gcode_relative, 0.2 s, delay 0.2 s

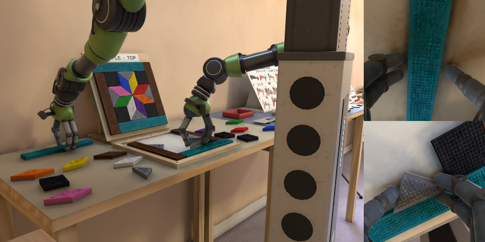R 262 -146 35, 4 -14 -99, -56 -82 9, 43, tips 0 -40 146, 12 21 148, -12 20 147. L 665 74 13, 0 0 -100, 99 -14 0, 49, tips 0 34 145, 12 -33 146, -12 -32 147. Base. Camera -226 751 303, 51 -84 -20, -85 -52 0

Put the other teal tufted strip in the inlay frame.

T1 G91 G1 X0.0 Y0.0 Z0.0 A0.0 B0.0 C0.0 S50.0
T1 M100 (thumb) 0.0 -2.6 0.1
T1 M100 (index) 0.0 3.9 0.2
T1 M100 (middle) 0.0 3.6 0.0
T2 G91 G1 X0.0 Y0.0 Z0.0 A0.0 B0.0 C0.0 S34.2
T2 M100 (thumb) 0.0 -3.7 0.1
T2 M100 (index) 0.0 2.7 0.0
T2 M100 (middle) 0.0 3.6 0.0
